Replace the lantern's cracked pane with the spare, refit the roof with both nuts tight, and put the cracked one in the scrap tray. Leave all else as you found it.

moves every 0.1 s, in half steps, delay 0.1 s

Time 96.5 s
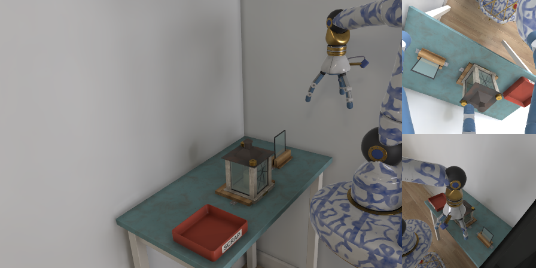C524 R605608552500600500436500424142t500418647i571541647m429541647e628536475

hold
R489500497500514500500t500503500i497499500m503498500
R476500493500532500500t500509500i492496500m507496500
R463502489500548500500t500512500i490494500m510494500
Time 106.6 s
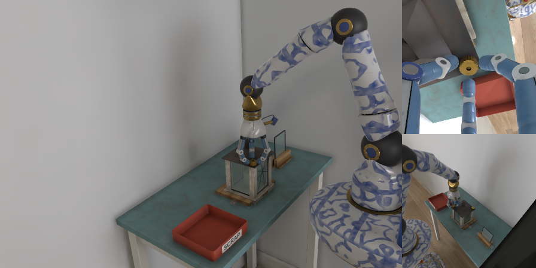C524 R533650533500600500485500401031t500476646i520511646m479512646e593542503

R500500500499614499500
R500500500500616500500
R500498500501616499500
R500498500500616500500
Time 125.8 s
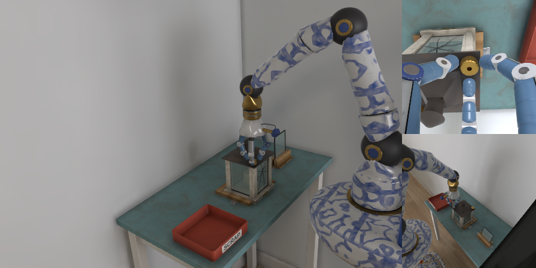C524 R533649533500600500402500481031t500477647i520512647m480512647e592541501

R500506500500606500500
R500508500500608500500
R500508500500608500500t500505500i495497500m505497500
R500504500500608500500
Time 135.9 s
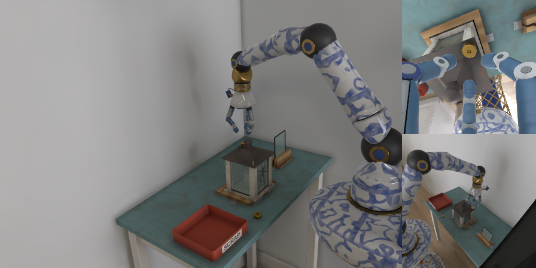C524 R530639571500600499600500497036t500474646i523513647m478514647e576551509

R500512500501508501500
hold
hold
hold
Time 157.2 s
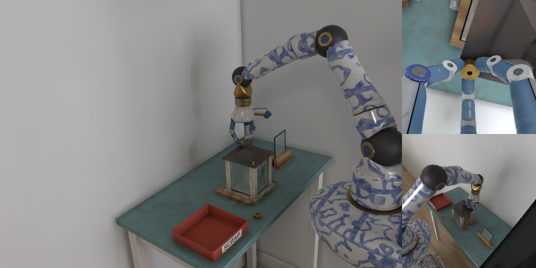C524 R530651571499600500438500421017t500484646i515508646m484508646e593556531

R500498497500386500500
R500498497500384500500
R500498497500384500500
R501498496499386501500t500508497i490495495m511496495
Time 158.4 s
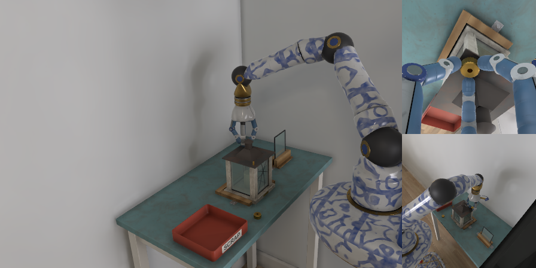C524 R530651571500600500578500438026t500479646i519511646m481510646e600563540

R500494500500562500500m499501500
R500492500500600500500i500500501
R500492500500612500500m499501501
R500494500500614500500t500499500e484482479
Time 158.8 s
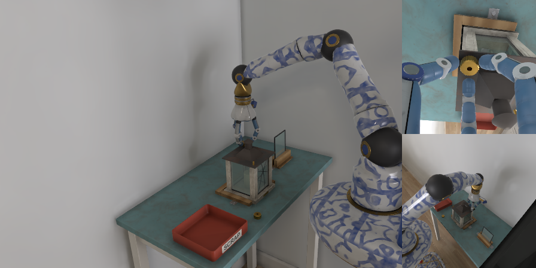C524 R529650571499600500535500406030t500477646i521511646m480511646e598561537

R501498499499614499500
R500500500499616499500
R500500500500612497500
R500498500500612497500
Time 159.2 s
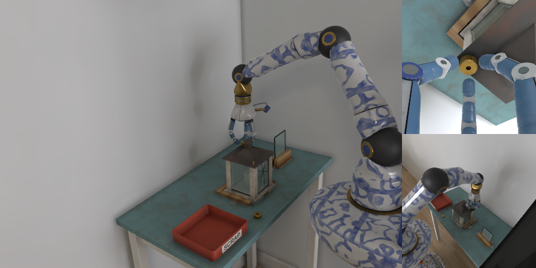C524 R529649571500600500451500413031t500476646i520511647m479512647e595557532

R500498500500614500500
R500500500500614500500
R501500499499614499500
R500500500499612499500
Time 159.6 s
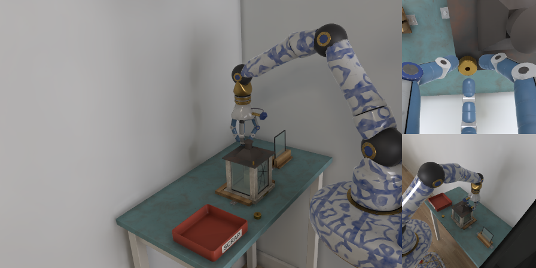C524 R530649571500600500402500482031t500476646i520511647m479512647e590554527

R500498500501614499500
R500500500501614499500e486498486
R500500500500614500500
R501500501500614500500
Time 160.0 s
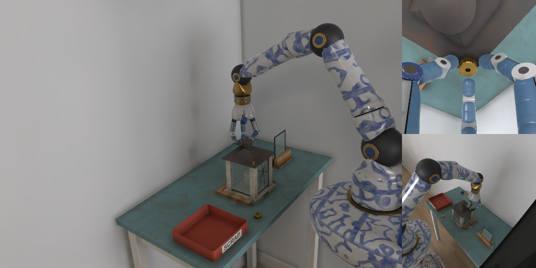C524 R530649571500600500431500572031t500476646i520511647m479512647e585553522

R500498500499614499500
R500500500499612499500
R501500501501614499500
R500500500501614499500
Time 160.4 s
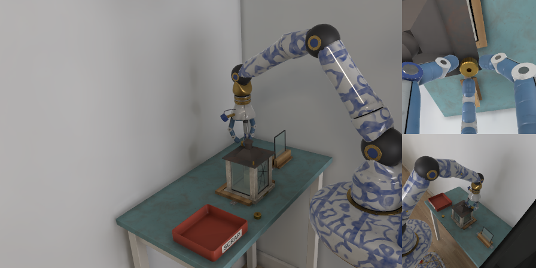C524 R530649571500600499500501600031t500476646i520511647m479512647e582553520

R501502499500612500500
R500506500500614500500
R500508500501616499500
R500508500501614499500t500504501i496498500m504498500
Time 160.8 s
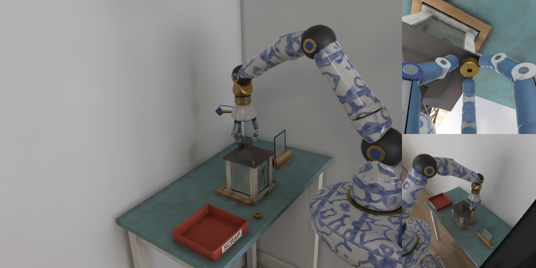C524 R530650571500600500577500564031t500476646i520511647m479512647e578553516

R500506500500614500500i495498500m505497500
R500502500500576500500t500505500i495498500m505497500
R500500500500488500500t500506500i495497500m505497500e507498507
R501498499500414500500t500506500i499500500m503499500
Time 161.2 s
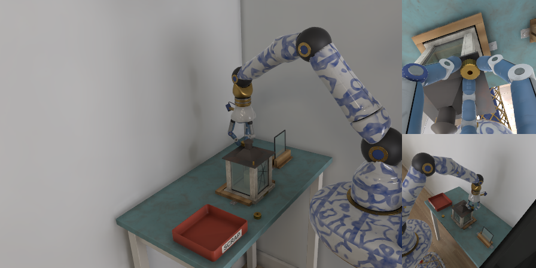C524 R530651571500600500599500514022t500482647i517510647m484509647e575553513

R500498500500388500500t500505500m501500499
R500500500500384500500t500504498i494495497m506497497
R501500501500386500500t500508495i487491493m513493493
R501498501499386501500t500512493i481488489m520490489
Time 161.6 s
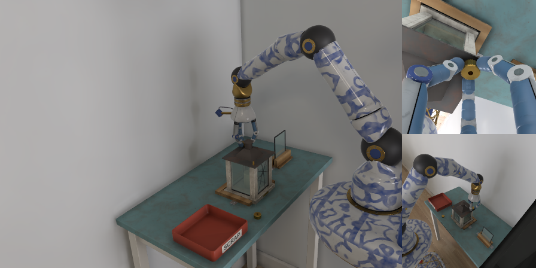C524 R530651571501600500562500578019t500484647i516510647m483508647e578553516

R500498500499386501500i482490490
R500498500500386503500m520492490
R500498500500386503500i483491491
R499498501500386500500m519493490
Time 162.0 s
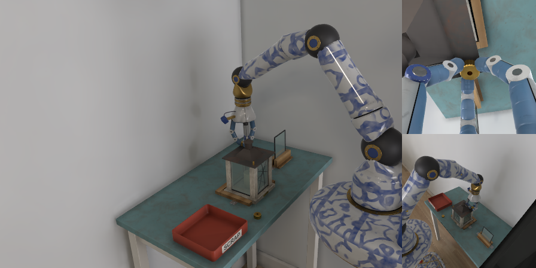C524 R530651571500600500480500598017t500485646i515508647m484507647e582553520

R499498501500386500500i483492491
R500498500499386501500
R500498500499386501500e524506524
R499498499500386500500
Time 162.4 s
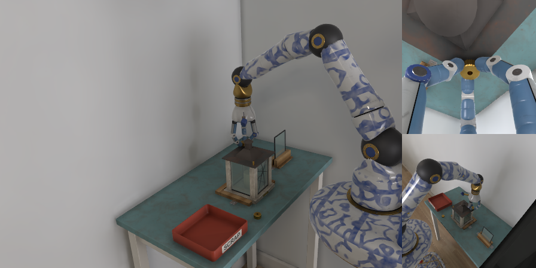C524 R530651571500600500412500548017t500485646i515509647m484507647e585554523

R499498499500386500500m520494490
R499498499499386501500
R499498499499384501500
R500498497501384501500
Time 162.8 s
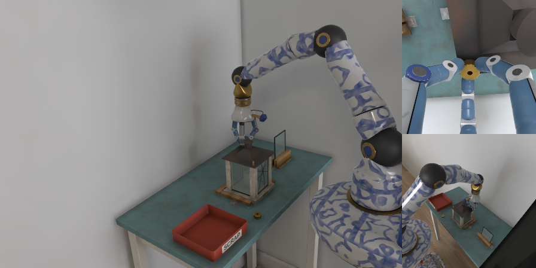C524 R530651571500600500407500463017t500485646i515509647m484507647e590555528

R500498497501386501500
R500498497500386500500
R500496497500386500500e523516528
R500496497499386501500
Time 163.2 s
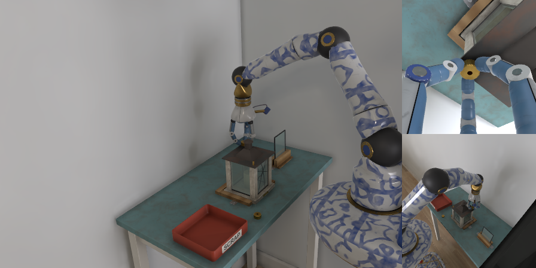C524 R529651571500600501479501402017t500485646i515509647m485507647e596558534

R501496499499386501500
R501496499500386500500i482493491m520494490
R500494497500386500500
R500496497500404500500
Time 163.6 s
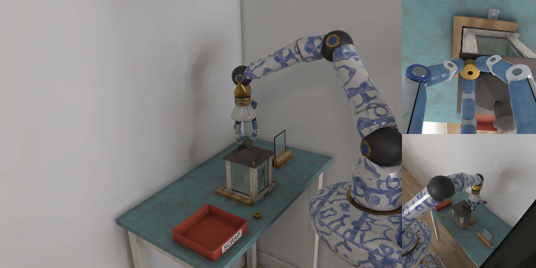C524 R529651571500600500554500416017t500485646i515508647m485508647e599561538

R501498499500450500500
R501498499499486501500
Ri480493490
hold
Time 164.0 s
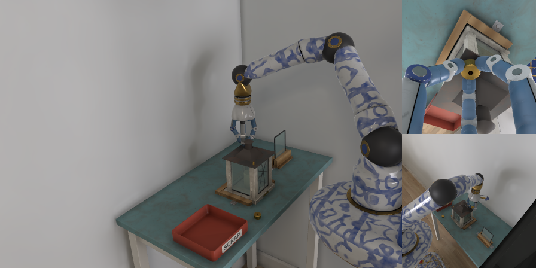C524 R530650571500600500579500438017t500485646i516509647m485508647e601564541

R501494499
R501478499
R507466498500504500500
R524462498501512499500
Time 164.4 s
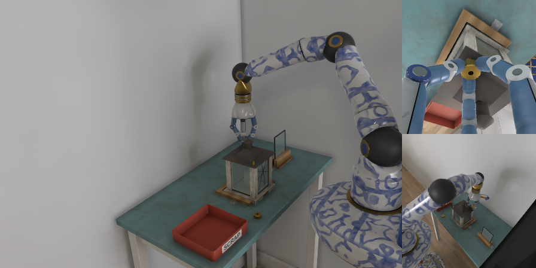C524 R530647571500600499578500438017t500486646i516509647m485509647e601563540

R547468498501522499500
R578478494500536500500t500510495i480494489
R597488488499548501500
R601496478499552499500
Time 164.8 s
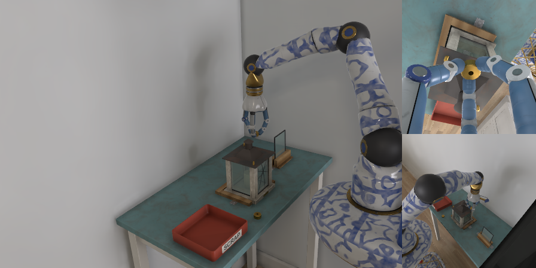C524 R543642570499600500563501422017t500486646i515509647m485509647e609555534

R601502470499552499500
R600510463499554499500
R590526462499556499500
R573556468499562499500
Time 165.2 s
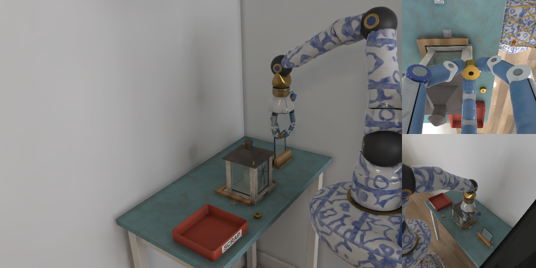C524 R565643562499600501527501404017t500486646i515510647m485509647e619544517

R552580478499564499500
R525594491499558499500
R508602497499554499500
R501604499499550499500
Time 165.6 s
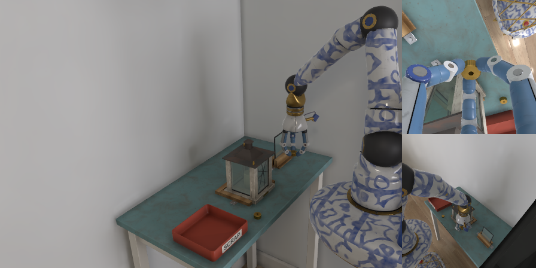C524 R574662558499600500481500402017t500486646i515510647m485509647e619543516

R499596499501540499500
R499584499501522499500
R499568499
R500552500t500509496i479494490e482528533
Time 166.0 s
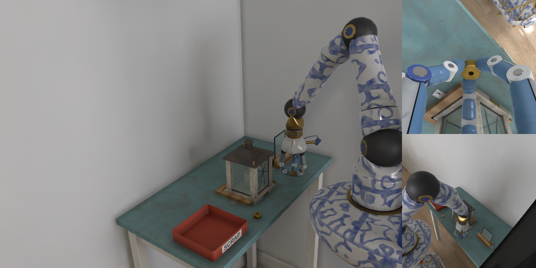C524 R574682558500600499458499409017t500486646i515510647m485509647e612552530

R500534500
R500522500
R500514500
Rt500505498i483496492m516495492
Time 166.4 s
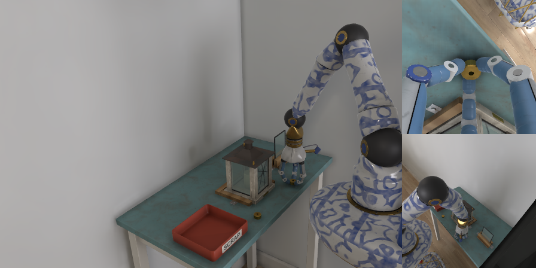C524 R574690558500600500458500409017t500486646i515510647m485509647e609557536

Rt500504498i485496493m515495493
hold
hold
Rt500503499i490497496m510497496
Rt500501500i498500500m502499500
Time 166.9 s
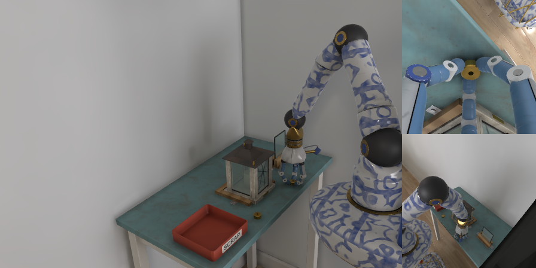C524 R574690558500600500458500409018t500485646i515510647m485509647e608557536

Rt500499500i501500500m499500500
Rt500499500i501501500m499501500
Rt500498499i502501499m498501499
Rt500497500i502502500m498502500
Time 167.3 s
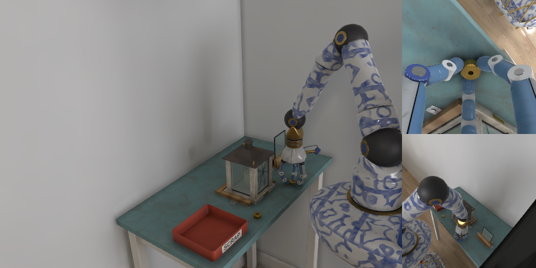C524 R574690558500600500458500409021t500483646i517510647m483509647e608557536

Rt500492500i506504500m494504500
Rt500492501i507504500m493505500
Rt500494500i508504499m493505499
hold
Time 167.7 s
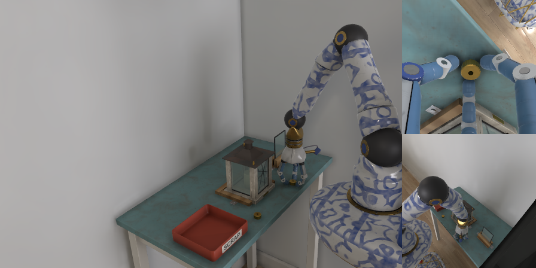C524 R574690558500600500458500409034t500476647i522514647m478513647e608557536

R500494500t500499500i501499500m499500500
R500476500i498498500m501499500
R500454500t500495500i501500500m499500500
R500428500i501501500
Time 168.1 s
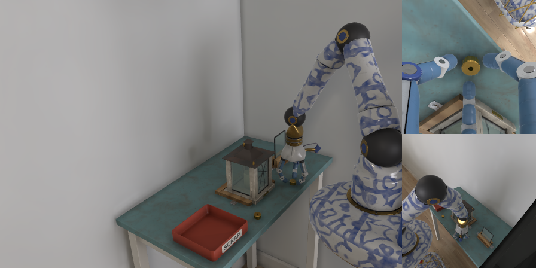C524 R574686558500600500458500409038t500474647i524514646m476514646e609556534

R500408500m498501500
R500398500t500499500
R499394501
R499392501
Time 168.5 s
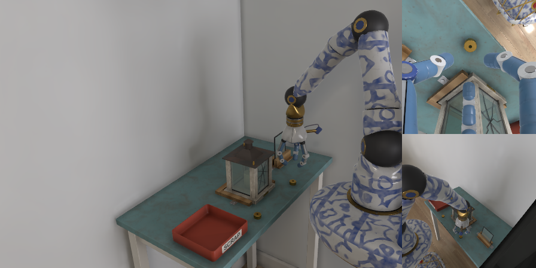C524 R574666558500600501458501409043t500470646i525515646m474515646e616547522

R497394500
R489394500
R470404496
R442422491
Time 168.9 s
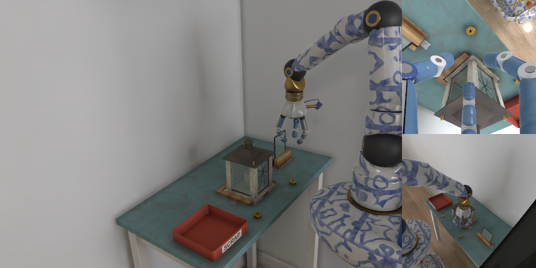C524 R571640558500600501458501409043t500470646i525515646m474515646e615538502

R418446487
R401472485
R396492484
R399500484
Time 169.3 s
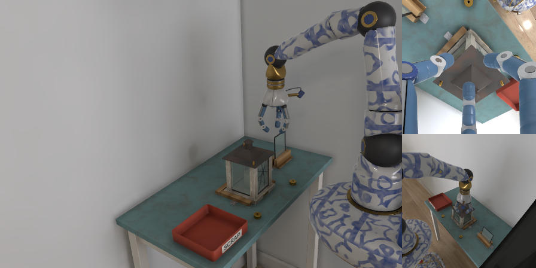C524 R551632555501600500458500409043t500470646i525515646m474515646e611541509

R411502483
R429502487
R445500491
R465500494
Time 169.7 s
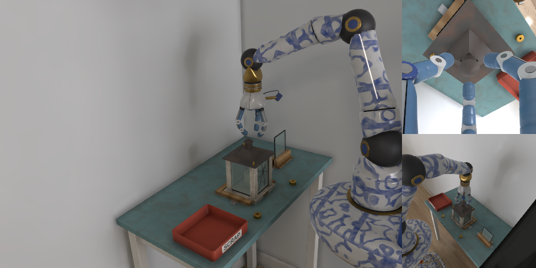C524 R535633552501600500458500409043t500470646i525515646m474515646e604544516

R482500496
R493500499
hold
hold
hold
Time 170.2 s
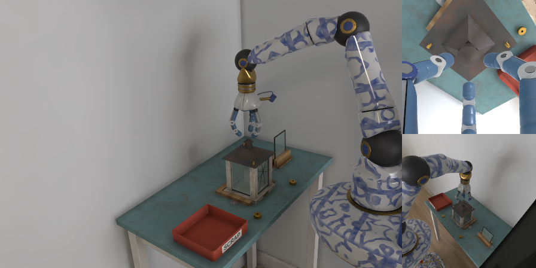C524 R531633552500600500458500409043t500470646i525515646m474515646e601546518

R500516500e503506511
R501534501
R501544501
R501544501t500503500i498499500m502499500
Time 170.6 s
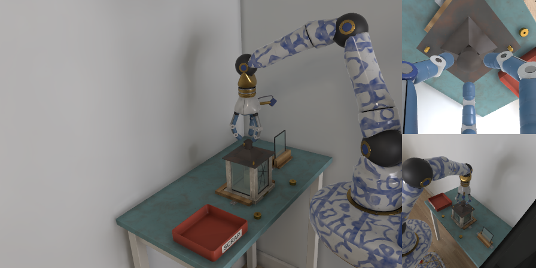C524 R532638552500600500458500409043t500470646i525515646m474515646e601547521

R501534501t500505500i496498500m504498500
R501522501
Rt500505500i496498500m504498500
Rt500505500i496498500m504498500
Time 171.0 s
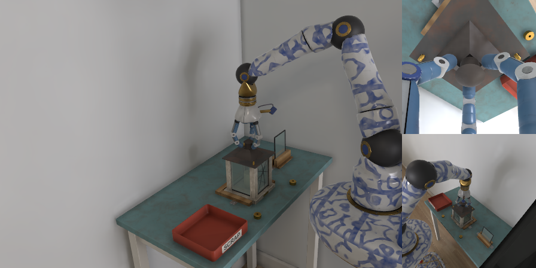C524 R532645552500600500458500409035t500475646i522513646m477513646e600549523

R500500500t500505500i496498500
Rt500505500i496497500m504498500
Rt500505500i496497500m504498500
Rt500505500i496497500m504498500
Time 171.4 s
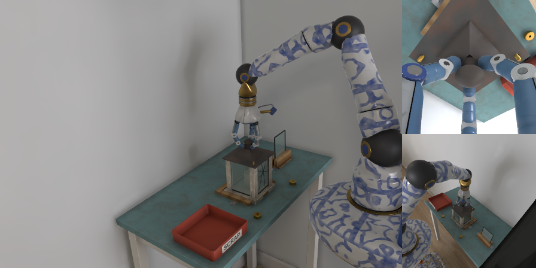C524 R532645552500600500458500409024t500481647i518511647m482511647e600549523

Rt500499500i501500500m504498500
Rt500508496i491494495m509495495
Rt500516492i481489489m518489489
Rt500517492i479488488m518489489
Rt500515493i481490490m517490490
hold
R500496500
R500484500
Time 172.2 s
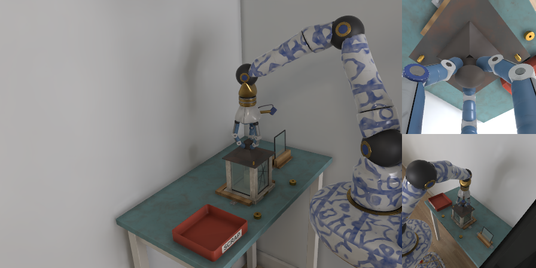C524 R532645552500600500458500409021t500483646i517510646m484510646e600549523

R500470500
R497458500
R489452500t500515492i481489489m518489489
R455466504t500517491i478487487m521488487
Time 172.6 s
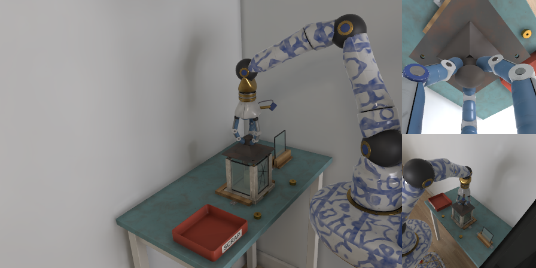C524 R531639552500600500458500409021t500483646i517510646m484510646e601548521

R418484507t500519490i476486485m523486485
R400498509t500520489i475485483m524486484
R397500506
R397500506i475486484
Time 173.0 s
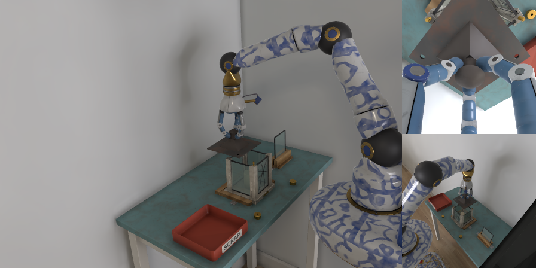C524 R513635554501600500458500409020t500483646i516509646m484510646e586557528

R394502506
R394508506
R398518508
R417544506
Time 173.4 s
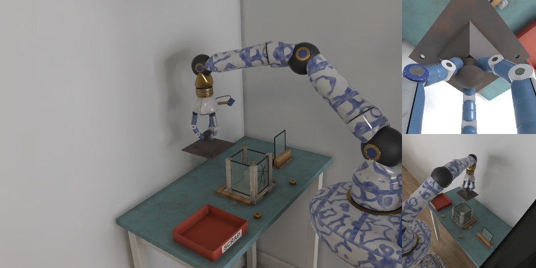C524 R493635555501600499458500409020t500483646i516510646m484510646e569569529

R435572504
R463590504
R486598503
R499600501
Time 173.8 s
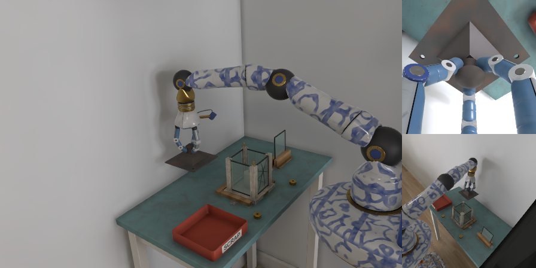C524 R479653556501600500458500409020t500483646i516510646m484510646e554588528

R500598500e503530523
R500586500
R501572501
R503552500
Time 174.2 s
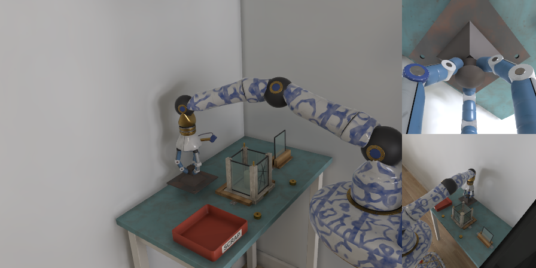C524 R478671557500600500458500409020t500483646i516510646m484510646e554593531

R501536501
R500524500
R500516497
R501506499
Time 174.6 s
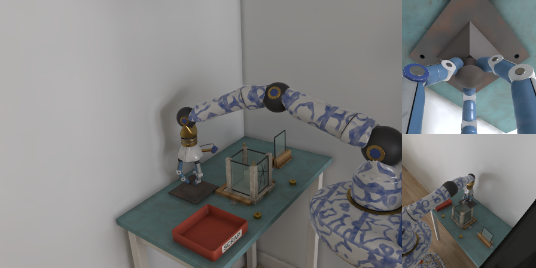C524 R479681557500600500458500409020t500483646i516510646m484510646e553597532

hold
hold
R500498500
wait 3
R500500500t500512494i484491491m515491491
Rt500502499i497498499m503498499
Rt500499500i501500500m499500500
Rt500499500i501501500m499501500
Rt500498500i501501500m499501500
Rt500498500i502501500m498501500
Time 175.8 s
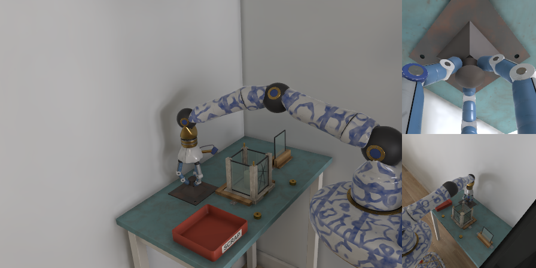C524 R478681557500600500458500409026t500480646i519511646m482511646e553598532

Rt500491500i506504500m493504500
Rt500490500i508504500m492504500
Ri506503500m494503500
hold
hold
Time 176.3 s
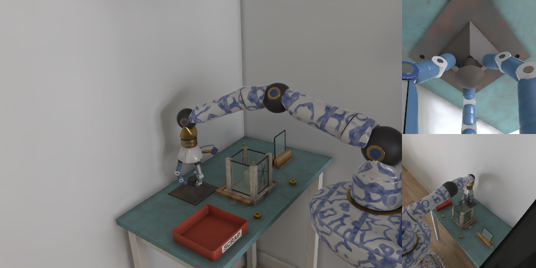C524 R478681557500600500458500409041t500471646i525514646m475515646e553598532

R500502500
hold
hold
R501492499500502500500
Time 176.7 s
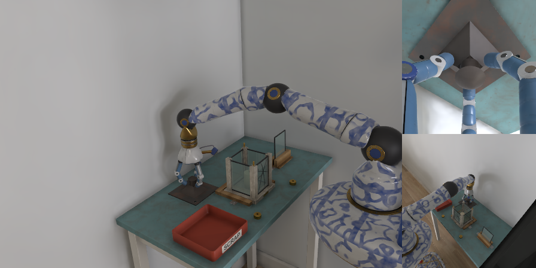C524 R478682557500600500458500409043t500470646i526515646m474515646e553598532

R501476499500506500500
R501452501500510500500t500504500i496498500m503498500
R501424501500516500500t500509500i492495500m508495500
R500404500500520500500t500503500i495497499m504498499
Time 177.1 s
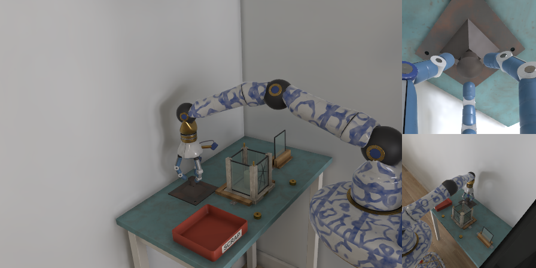C524 R479674557500600500453500412040t500472646i524514646m475514646e554595532

R503394500499524499500i499500500m500500501
R516394498499526499500t500503500i497499500m502499500
R541406492500528500500t500505498i495497498m505497498
R568422487500530500500t500513495i484491492m516491492
